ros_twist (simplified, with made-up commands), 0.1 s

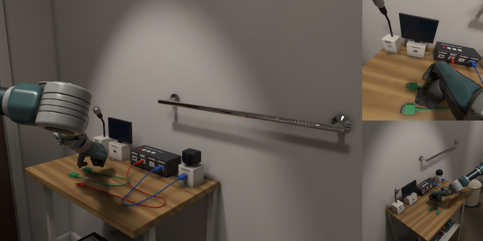R 519 -174 32, 14 44 -88, 95 -30 0, 15, tips 17 26 107, 17 68 108, 6 43 74, -10 40 65, -21 39 59. Base. Camera -181 -1005 441, 83 52 -22, 53 -85 1

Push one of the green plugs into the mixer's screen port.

twist: {linear: {x: 0.015, y: 0.097, z: -0.057}, angular: {x: 0.01, y: 0.01, z: 0.18}}
gripper: {position: 0.015}
thumb: {thumb_x: 0.000, thumb_y: 0.000, thumb_z: 0.000}
index: {index_x: 0.000, index_y: 0.000, index_z: 0.000}
middle: {middle_x: 0.000, middle_y: 0.000, middle_z: 0.000}
ring: {ring_x: 0.000, ring_y: 0.000, ring_z: 0.000}
little: {little_x: 0.000, little_y: 0.000, little_z: 0.000}
cmd_vel: {linear: {x: 0.000, y: 0.000}, angular: {z: 0.00}}
